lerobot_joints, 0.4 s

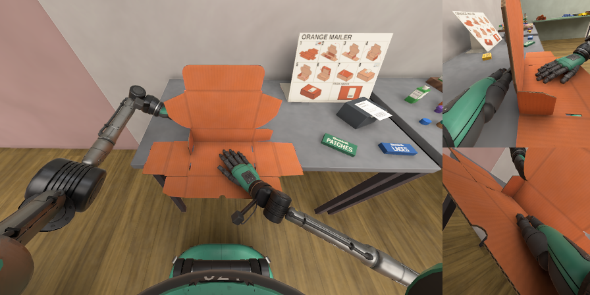R joints 10 45 -51 124 -16 -39 51, 407 -47 728, 36 18 -92, 80 45 40, 30, tips 55 104 74, 27 144 96, 5 154 102, -18 145 97, -40 123 86. L joints 57 21 -26 52 89 -94 -49, 547 131 819, -44 -35 -83, -38 91 -18, 29, tips 54 -104 75, 27 -143 97, 5 -153 102, -18 -145 97, -40 -123 85. Torso joints 213. Base. Head 0 43. Camera 148 0 1255, 61 0 -79, 0 -100 0
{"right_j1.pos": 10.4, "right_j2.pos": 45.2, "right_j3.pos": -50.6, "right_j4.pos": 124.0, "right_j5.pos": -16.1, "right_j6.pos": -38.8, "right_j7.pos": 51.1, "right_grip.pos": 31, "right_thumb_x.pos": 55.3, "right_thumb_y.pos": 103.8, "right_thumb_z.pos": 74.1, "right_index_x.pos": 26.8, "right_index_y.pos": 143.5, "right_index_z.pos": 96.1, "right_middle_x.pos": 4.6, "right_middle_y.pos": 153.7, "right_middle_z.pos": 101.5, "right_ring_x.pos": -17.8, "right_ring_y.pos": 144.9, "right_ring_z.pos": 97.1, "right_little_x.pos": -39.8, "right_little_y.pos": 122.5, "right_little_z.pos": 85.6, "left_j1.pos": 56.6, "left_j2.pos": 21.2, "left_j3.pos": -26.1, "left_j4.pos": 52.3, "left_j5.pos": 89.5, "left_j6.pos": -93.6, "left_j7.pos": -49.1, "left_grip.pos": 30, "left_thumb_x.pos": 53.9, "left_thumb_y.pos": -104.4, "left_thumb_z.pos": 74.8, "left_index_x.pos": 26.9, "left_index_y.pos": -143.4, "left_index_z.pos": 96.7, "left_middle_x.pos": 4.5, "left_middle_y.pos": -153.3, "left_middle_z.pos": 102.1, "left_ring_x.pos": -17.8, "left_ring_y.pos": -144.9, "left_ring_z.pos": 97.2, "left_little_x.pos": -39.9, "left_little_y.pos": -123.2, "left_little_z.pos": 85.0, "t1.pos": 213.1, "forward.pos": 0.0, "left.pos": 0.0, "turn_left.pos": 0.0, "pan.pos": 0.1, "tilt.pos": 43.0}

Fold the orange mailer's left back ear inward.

{"right_j1.pos": 13.5, "right_j2.pos": 44.9, "right_j3.pos": -52.4, "right_j4.pos": 122.5, "right_j5.pos": -9.7, "right_j6.pos": -42.6, "right_j7.pos": 48.7, "right_grip.pos": 15, "right_thumb_x.pos": 55.3, "right_thumb_y.pos": 103.7, "right_thumb_z.pos": 74.1, "right_index_x.pos": 25.7, "right_index_y.pos": 134.5, "right_index_z.pos": 105.6, "right_middle_x.pos": 1.8, "right_middle_y.pos": 138.0, "right_middle_z.pos": 116.3, "right_ring_x.pos": -17.8, "right_ring_y.pos": 141.9, "right_ring_z.pos": 101.1, "right_little_x.pos": -39.8, "right_little_y.pos": 122.0, "right_little_z.pos": 85.6, "left_j1.pos": 53.8, "left_j2.pos": 22.1, "left_j3.pos": -27.4, "left_j4.pos": 58.6, "left_j5.pos": 91.0, "left_j6.pos": -100.9, "left_j7.pos": -36.8, "left_grip.pos": 31, "left_thumb_x.pos": 55.3, "left_thumb_y.pos": -103.9, "left_thumb_z.pos": 74.5, "left_index_x.pos": 27.1, "left_index_y.pos": -143.8, "left_index_z.pos": 96.8, "left_middle_x.pos": 4.6, "left_middle_y.pos": -153.7, "left_middle_z.pos": 101.6, "left_ring_x.pos": -17.6, "left_ring_y.pos": -145.2, "left_ring_z.pos": 96.9, "left_little_x.pos": -40.1, "left_little_y.pos": -122.4, "left_little_z.pos": 84.8, "t1.pos": 212.4, "forward.pos": 0.0, "left.pos": 0.0, "turn_left.pos": 0.0, "pan.pos": 0.1, "tilt.pos": 43.0}
